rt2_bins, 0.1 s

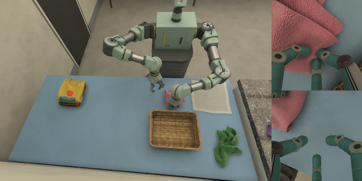R 428 -117 913, 14 9 -99, 3 -100 -9, 38, tips 0 -27 146, 23 14 147, -24 14 147. L 512 18 820, -7 0 -100, 48 87 -4, 12, tips 0 9 148, 20 -11 146, -8 -5 148. Base. Camera 974 -146 1835, -49 -11 -87, -10 99 -7

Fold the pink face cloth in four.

0 128 128 128 128 128 128 187 128 128 128 128 128 128 128 128 128 128 128 128 128 128 128 255 128 126 128 128 128 128 129 129 129 128 128 128
